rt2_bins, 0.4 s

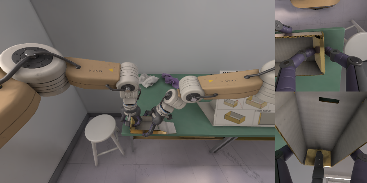R 403 -30 13, 2 50 -86, -100 -5 -5, 73, tips 0 -46 146, 0 44 147. L 404 35 23, 0 0 -100, 3 100 0, 15, tips 0 14 144, 0 -18 144. Base. Camera 121 -1 466, 79 1 -61, 1 -100 0

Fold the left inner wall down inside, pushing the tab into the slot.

0 128 129 128 128 128 128 139 128 129 128 128 126 128 128 130 132 107 128 133 255 128 124 127 128 134 126 128 128 128
